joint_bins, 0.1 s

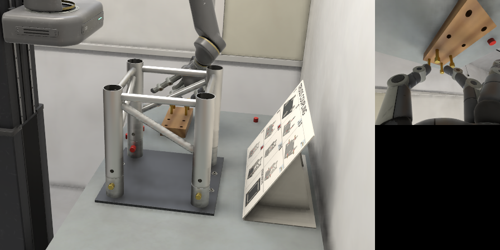R joints -38 65 -8 103 -92 -48 -53, 400 374 108, -30 44 -85, -87 -49 5, 30, tips 0 -28 176, 30 125 157, 0 25 178, -30 123 158. Torso joints 978. Base. Camera 629 -1359 775, -12 91 -41, 99 15 4

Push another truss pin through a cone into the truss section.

129 131 128 127 129 128 126 50 128 128 128 128 128 128 128 128 128 128 128 128 128 128 128 128
